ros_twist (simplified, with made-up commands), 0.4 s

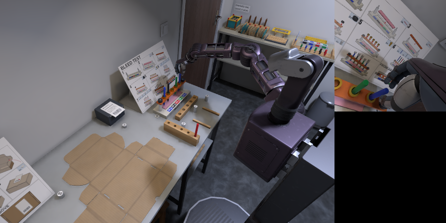R 678 -179 175, -1 0 -100, 100 2 -1, 21, tips 13 23 104, 20 56 105, 5 56 105, -8 34 55, -18 33 50. Base. Camera -58 574 843, 54 -49 -69, -65 -76 3

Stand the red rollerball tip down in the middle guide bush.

twist: {linear: {x: -0.145, y: 0.082, z: 0.057}, angular: {x: 0.01, y: 0.00, z: -0.14}}
gripper: {position: 0.021}
thumb: {thumb_x: 0.000, thumb_y: 0.000, thumb_z: 0.000}
index: {index_x: 0.000, index_y: 0.000, index_z: 0.000}
middle: {middle_x: 0.000, middle_y: 0.000, middle_z: 0.000}
ring: {ring_x: 0.000, ring_y: 0.000, ring_z: 0.000}
little: {little_x: 0.000, little_y: 0.000, little_z: 0.000}
cmd_vel: {linear: {x: 0.000, y: 0.000}, angular: {z: 0.000}}
